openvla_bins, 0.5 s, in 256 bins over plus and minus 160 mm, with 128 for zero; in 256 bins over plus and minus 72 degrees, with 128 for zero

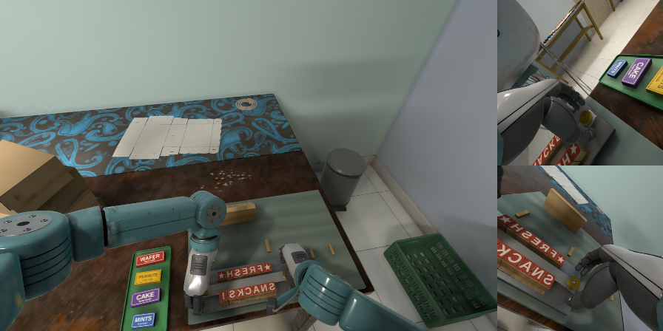R 102 273 595, 0 70 72, -7 -71 70, 50, tips 15 14 124, 24 79 126, 6 79 126. L -115 302 569, 0 69 72, 9 -72 69, 50, tips 15 -14 124, 24 -79 125, 6 -80 125. Base. Camera 1421, 0 -70 -72

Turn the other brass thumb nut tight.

146 89 106 128 105 105 133 128 128 128 128 128 128 128 128 128 103 107 82 128 128 128 133 128 128 128 128 128 128 128 128 128 128 128 128
